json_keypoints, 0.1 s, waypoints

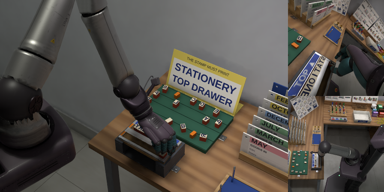R 411 -122 81, 1 -4 -100, 22 -98 4, 19, tips 15 23 124, 15 70 125, 6 43 73, -10 40 64, -21 39 59. Base. Camera -167 -778 1087, 46 59 -67, 77 -63 -3
{"arm": {"points": [409.3, -117.6, 201.1, 406.6, -103.5, 80.4, 415.0, -141.1, 82.0], "thumb": [14.8, 23.2, 124.3], "index": [15.0, 70.4, 125.2], "middle": [6.3, 43.0, 73.4], "ring": [-9.8, 40.1, 64.4], "little": [-21.3, 39.4, 59.2]}, "base": [0.0, 0.0, 0.000]}

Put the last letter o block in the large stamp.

{"arm": {"points": [413.5, -108.7, 208.6, 410.7, -94.6, 87.9, 419.1, -132.2, 89.5], "thumb": [14.8, 22.8, 124.4], "index": [14.7, 70.4, 125.1], "middle": [6.4, 43.2, 74.5], "ring": [-9.9, 40.3, 65.2], "little": [-20.8, 39.6, 59.4]}, "base": [0.0, 0.6, 0.000]}
